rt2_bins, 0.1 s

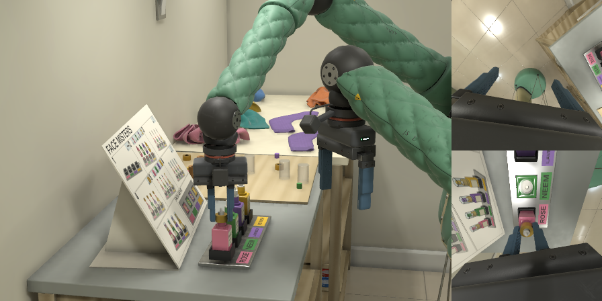R 653 301 103, -1 0 -100, -98 -19 1, 25. L 395 518 236, 0 0 -100, 57 -82 0, 110. Camera 370 1767 642, 18 -95 -26, -98 -18 -1

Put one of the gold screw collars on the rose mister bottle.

0 128 128 128 128 128 128 174 128 128 128 128 128 128 0
